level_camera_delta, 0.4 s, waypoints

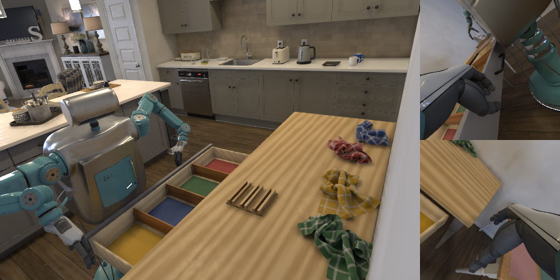R -474 633 598, 0 100 0, 82 0 -58, 96, tips 15 -12 123, 21 106 124, 4 106 125. L -276 810 1420, -4 96 -29, 14 29 95, 28, tips 15 -25 124, 21 -68 125, 4 -68 125. Base. Camera 1616, -5 43 90, 99 11 0

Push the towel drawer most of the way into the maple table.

L523500484500500500501t500500500i500500500m500500500 B500500500
